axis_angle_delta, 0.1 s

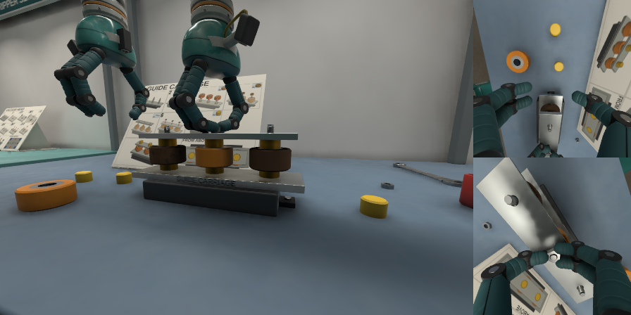R 426 129 99, 0 0 -100, -85 53 0, 8, tips 0 -13 128, 12 11 129, -12 12 129. L 425 321 135, 1 -1 -100, 100 0 1, 58, tips 0 38 136, 12 -37 137, -12 -37 137. Base. Camera 183 26 101, 95 27 -14, 27 -96 0

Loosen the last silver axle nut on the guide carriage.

right position: -0.1 0.0 0.1; rotation: 0.00 0.00 1.00 29.0; gripper: 0.0; thumb: 0.0 0.7 -0.4; index: 0.0 -0.4 -0.2; middle: 0.0 -0.6 -0.3
left position: 0.0 0.0 0.1; thumb: 0.0 0.0 0.0; index: 0.0 0.0 0.0; middle: 0.0 -0.1 0.0
base: 0.0 0.0 0.0
